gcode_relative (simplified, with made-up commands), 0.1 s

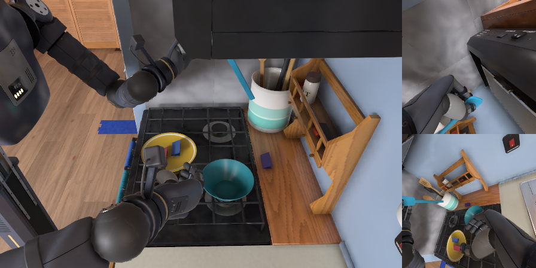R 499 -217 279, -23 91 -33, 91 9 -40, 32, tips 15 23 125, 21 70 125, 4 70 125, -12 71 122, -28 73 109. L 592 95 415, 97 7 23, 10 -99 -9, 0, tips 15 -36 124, 21 -51 126, 4 -52 125, -12 -53 121, -27 -49 109. Camera 545 -605 711, 1 75 -66, 100 -2 0

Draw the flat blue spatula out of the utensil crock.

T1 G91 G1 X0.0 Y0.0 Z0.0 A0.0 B0.0 C0.0 S32.2
T2 G91 G1 X-4.3 Y-8.4 Z-2.8 A-1.4 B1.1 C-3.3 S0.0
T2 M100 (thumb) 0.9 -1.7 -1.9
T2 M100 (index) -0.4 1.0 -1.0
T2 M100 (middle) -0.4 1.0 -0.7
